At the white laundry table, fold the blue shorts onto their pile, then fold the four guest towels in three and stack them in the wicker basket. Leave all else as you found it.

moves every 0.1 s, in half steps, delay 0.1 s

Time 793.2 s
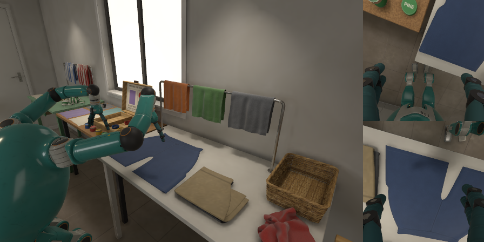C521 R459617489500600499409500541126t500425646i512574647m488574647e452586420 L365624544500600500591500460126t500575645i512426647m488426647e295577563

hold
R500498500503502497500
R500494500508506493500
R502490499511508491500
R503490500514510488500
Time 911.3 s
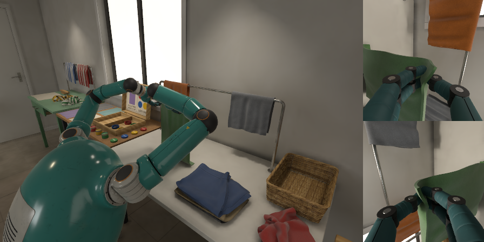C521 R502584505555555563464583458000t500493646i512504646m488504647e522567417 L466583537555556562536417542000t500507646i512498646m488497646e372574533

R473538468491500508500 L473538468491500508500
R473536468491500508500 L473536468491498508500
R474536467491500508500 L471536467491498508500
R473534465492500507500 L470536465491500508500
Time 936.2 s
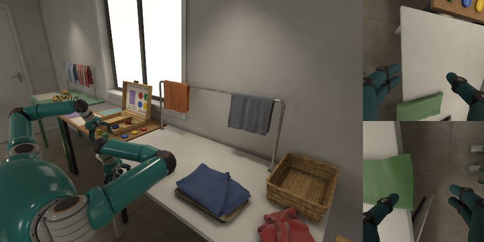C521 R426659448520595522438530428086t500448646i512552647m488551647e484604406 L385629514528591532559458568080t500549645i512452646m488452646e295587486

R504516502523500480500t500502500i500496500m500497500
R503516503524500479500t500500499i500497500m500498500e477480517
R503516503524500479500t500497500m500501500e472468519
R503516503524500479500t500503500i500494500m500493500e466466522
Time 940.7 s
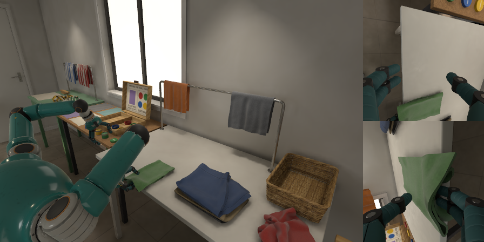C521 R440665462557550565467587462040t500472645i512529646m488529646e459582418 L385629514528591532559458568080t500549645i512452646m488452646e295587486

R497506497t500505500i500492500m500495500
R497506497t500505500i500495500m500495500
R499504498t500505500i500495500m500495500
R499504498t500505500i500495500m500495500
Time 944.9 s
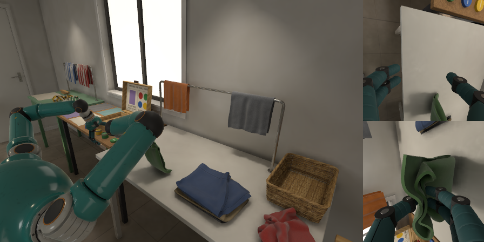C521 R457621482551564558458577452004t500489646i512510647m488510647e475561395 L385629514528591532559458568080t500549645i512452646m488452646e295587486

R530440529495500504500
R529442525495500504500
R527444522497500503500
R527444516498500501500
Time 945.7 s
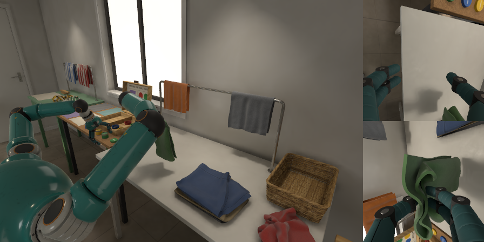C521 R470597490548569555455572448003t500490646i512510647m488511647e476559392 L385629514528591532559458568080t500549645i512452646m488452646e295587486

R538456489498500501500
R539458485
R538462483498500501500
R535466483
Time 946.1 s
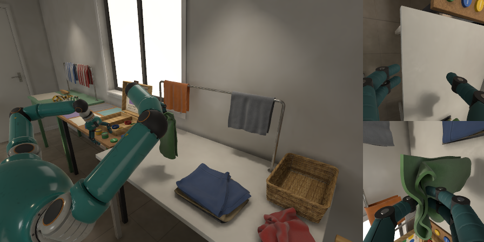C521 R478587487547570554455571447003t500490646i512510647m488511647e479558387 L385629514528591532559458568080t500549645i512452646m488452646e295587486

R533468483
R530470482
R524476485498500501500
R515486490
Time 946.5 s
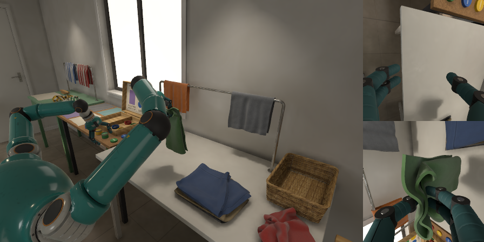C521 R485580483547570554454571446003t500490646i512510647m488511647e481557383 L385629514528591532559458568080t500549645i512452646m488452646e295587486

hold
hold
hold
hold
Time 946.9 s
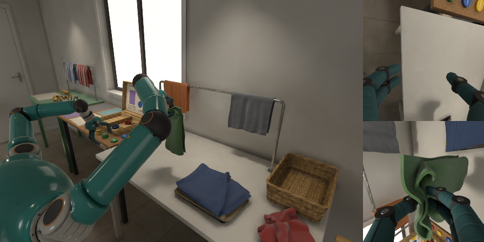C521 R487579482546571553454571446003t500490646i512510647m488511647e482557382 L385629514528591532559458568080t500549645i512452646m488452646e295587486

hold
hold
hold
hold
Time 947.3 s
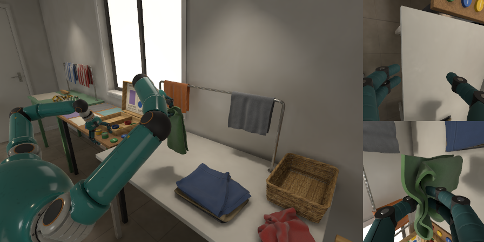C521 R487579482546571553454571446003t500490646i512510647m488511647e482557382 L385629514528591532559458568080t500549645i512452646m488452646e295587486

hold
hold
hold
hold
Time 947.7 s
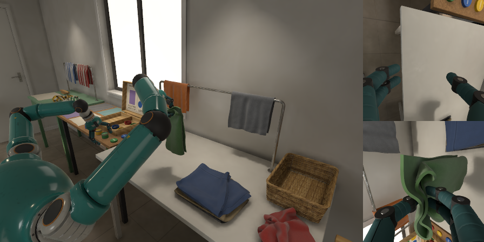C521 R487579482546571553454571446003t500490646i512510647m488511647e482557382 L385629514528591532559458568080t500549645i512452646m488452646e295587486

hold
hold
hold
hold
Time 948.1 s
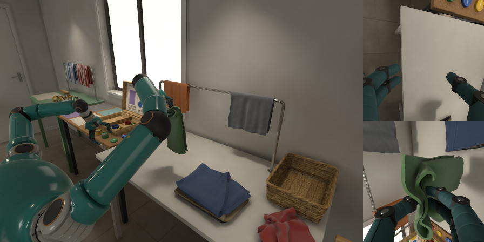C521 R487579482546571553454571446003t500490646i512510647m488511647e482557382 L385629514528591532559458568080t500549645i512452646m488452646e295587486

hold
hold
hold
hold
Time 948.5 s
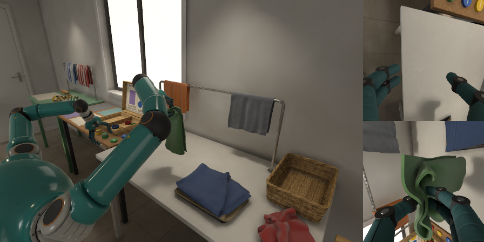C521 R487579482546571553454571446003t500490646i512510647m488511647e482557382 L385629514528591532559458568080t500549645i512452646m488452646e295587486

hold
hold
hold
hold
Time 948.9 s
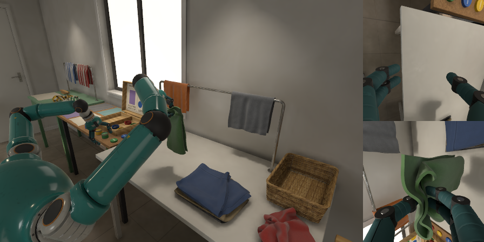C521 R487579482546571553454571446003t500490646i512510647m488511647e482557382 L385629514528591532559458568080t500549645i512452646m488452646e295587486

B501499500
B502497500
B504494500
R503500500 B505491500
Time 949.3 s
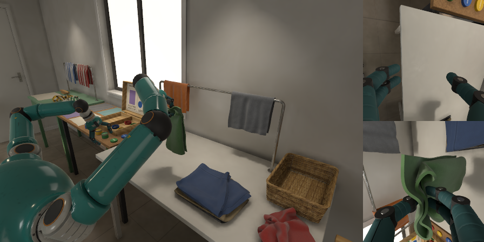C521 R487579482546571553454571446003t500490646i512510647m488511647e483557382 L385629514528591532559458568080t500549645i512452646m488452646e296587486

B507488500
B509485500
B511482500
B513479500
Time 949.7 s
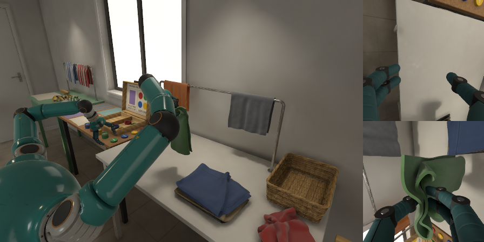C521 R494579481546571553454571446003t500490646i512510647m488511647e488557381 L392629512528591532559458568080t500549645i512452646m488452646e302587485

B514477500
B515474500
B516472500
B518470500
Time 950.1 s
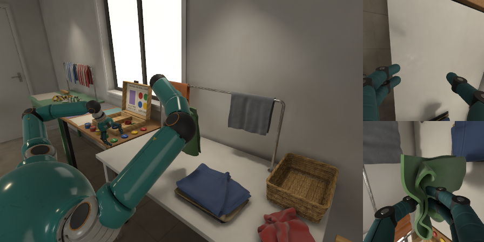C521 R506579479546571553454571446003t500490646i512510647m488511647e500557379 L404629510528591532559458568080t500549645i512452646m488452646e313587483

B519468500
B520467500
B521465500
B522463500
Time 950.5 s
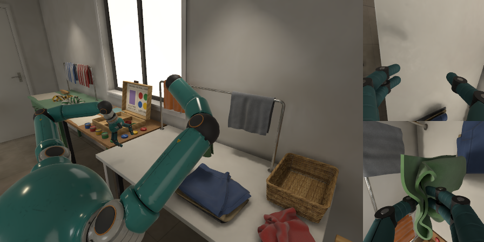C521 R523579476546571553454571446003t500490646i512510647m488511647e516557376 L421629507528591532559458568080t500549645i512452646m488452646e329587480

B522462500
B523462500
B523462500
B523461500
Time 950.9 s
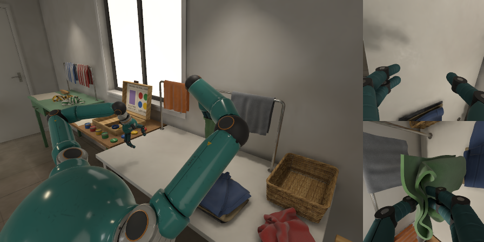C521 R542579472546571553454571446003t500490646i512510647m488511647e535557373 L440629504528591532559458568080t500549645i512452646m488452646e348587477

B523461500
B523462500
B523462500
B522463500
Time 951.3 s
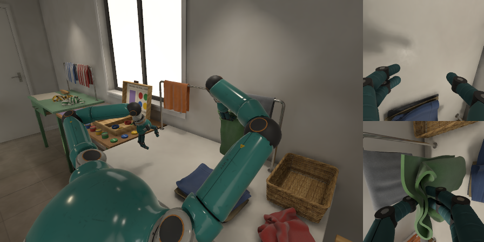C521 R562579469546571553454571446003t500490646i512510647m488511647e555557369 L460629500528591532559458568080t500549645i512452646m488452646e368587473

B522464500
B521465500
B520467500
B519468500
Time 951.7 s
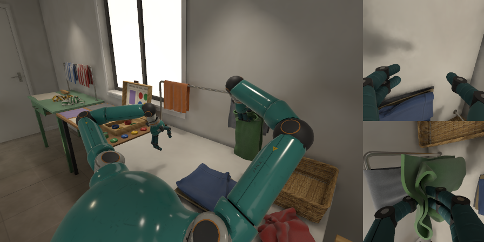C521 R580580466546571553454571446003t500490646i512510647m488511647e573557366 L478629497527591532559458568080t500549645i512452646m488452646e387587470

B518470500
B516472500
B515474500
B514477500
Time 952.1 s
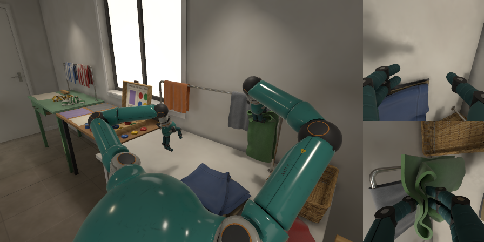C521 R595580463546571553454571446003t500490646i512510647m488511647e588557363 L493629495527591532559458568080t500549645i512452646m488452646e402587467

B513480500
B511483500
B509485500
B507488500
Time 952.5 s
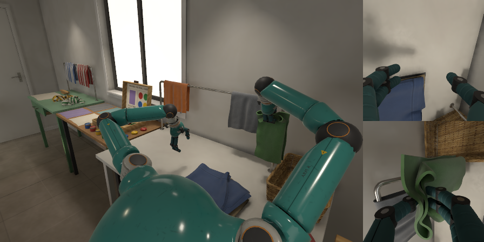C521 R605580462546571553454571446003t500490646i512510647m488511647e599557362 L503629493527591532559458568080t500549645i512452646m488452646e413587465

B505491500
B503494500
hold
hold
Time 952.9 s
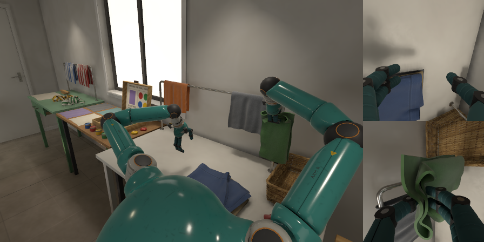C521 R609580461546571553454571446003t500490646i512510647m488511647e604557361 L507629492527591532559458568080t500549645i512452646m488452646e417587465

hold
hold
hold
hold
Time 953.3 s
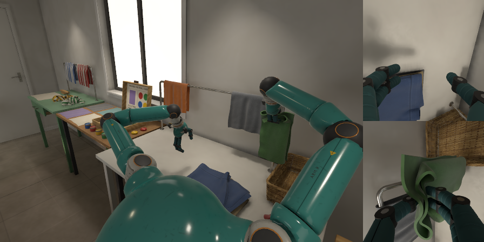C521 R609579461546571553454571446003t500490646i512510647m488511647e604557361 L507629492528591532559458568080t500549645i512452646m488452646e417587464

hold
hold
hold
hold
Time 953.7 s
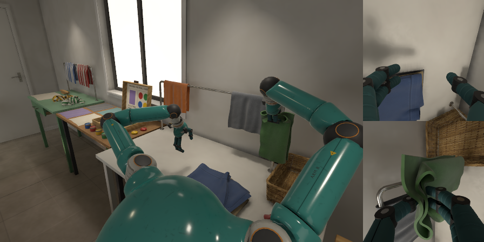C521 R609579461546571553454571446003t500490646i512510647m488511647e604557361 L507629492528591532559458568080t500549645i512452646m488452646e417587464

hold
hold
hold
hold
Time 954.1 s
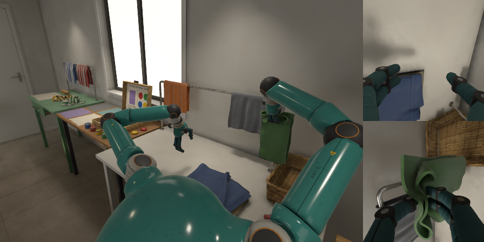C521 R609579461546571553454571446003t500490646i512510647m488511647e604557361 L507629492528591532559458568080t500549645i512452646m488452646e417587464

hold
hold
hold
hold
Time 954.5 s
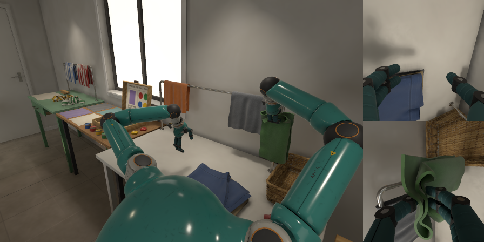C521 R609579461546571553454571446003t500490646i512510647m488511647e604557361 L507629492528591532559458568080t500549645i512452646m488452646e417587464

hold
hold
hold
hold
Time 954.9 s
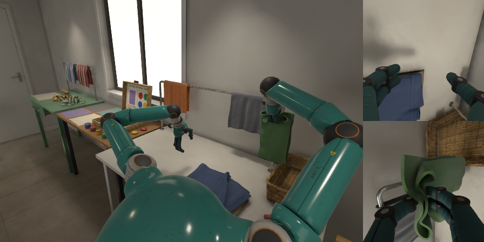C521 R609579461546571553454571446003t500490646i512510647m488511647e604557361 L507629492528591532559458568080t500549645i512452646m488452646e417587464

hold
hold
hold
hold
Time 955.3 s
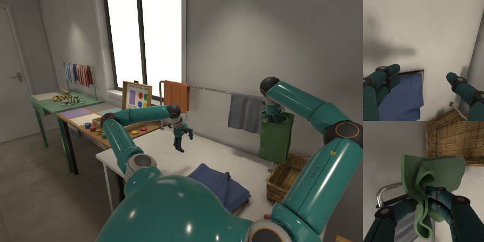C521 R609579461546571553454571446003t500490646i512510647m488511647e604557361 L507629492528591532559458568080t500549645i512452646m488452646e417587464

hold
hold
hold
hold
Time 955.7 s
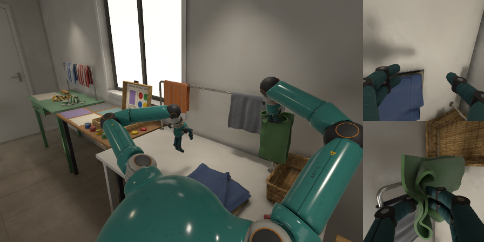C521 R609579461546571553454571446003t500490646i512510647m488511647e604557361 L507629492528591532559458568080t500549645i512452646m488452646e417587464

hold
hold
R512500490
R527500479
R537500476
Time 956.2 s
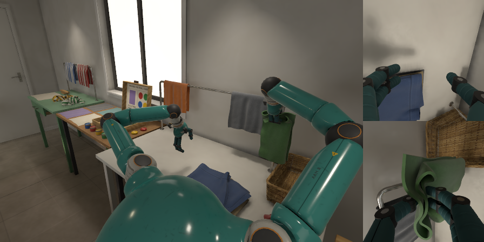C521 R611579459546571553454571446003t500490646i512510647m488511647e605557360 L507629492528591532559458568080t500549645i512452646m488452646e417587464

R542500475
R546500476
R550502478
R551502480
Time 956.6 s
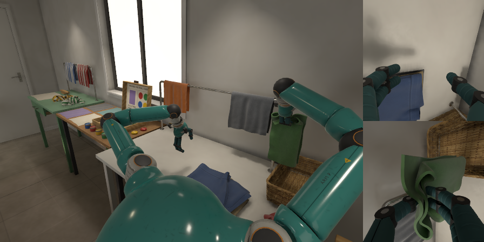C521 R620580454546571553454571446003t500490646i512510647m488511647e610559354 L507629492528591532559458568080t500549645i512452646m488452646e417587464

R554502483e516508476
R558504487e513508481
R563504493e514514488
R569508501e511516498
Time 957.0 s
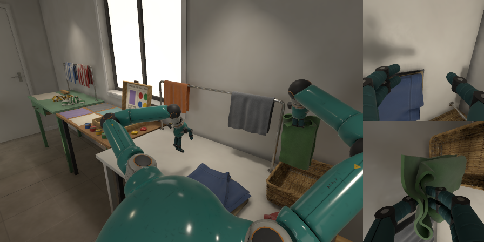C521 R632580451546571553454571446003t500490646i512510647m488511647e613561349 L507629492528591532559458568080t500549645i512452646m488452646e417587464

R570510508
R567512516
R559514526
R553522534500502500500
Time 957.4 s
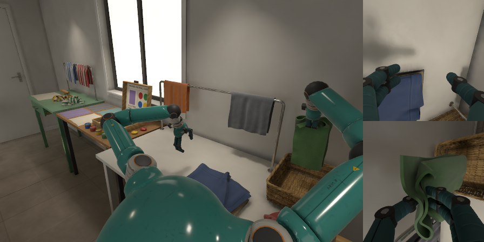C521 R648583453546571553454570446003t500490646i512510647m488511647e615565351 L507629492528591532559458568080t500549645i512452646m488452646e417587464

R548528538
R541536536500500500500
R535540531498500501500
R524542522
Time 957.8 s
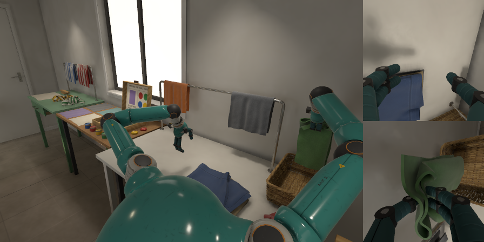C521 R658590461546572553453570446003t500490646i512510647m488511647e614571360 L507629492527591532559458568080t500549645i512452646m488452646e418587464

R514544517500500500500
R509544511500500500500e507514508
R507544508498500501500e505512503
R504542505e507514499
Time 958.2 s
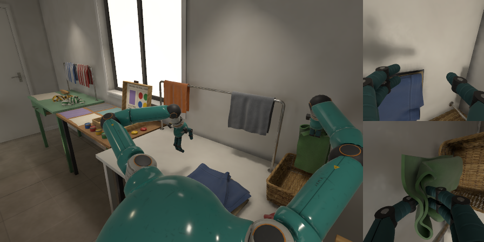C521 R661599464545573552453569445003t500490646i512510647m488511648e614575364 L507629492528591532559458568080t500549645i512452646m488452646e418587464

R503536503
R503522500
R500506500
hold
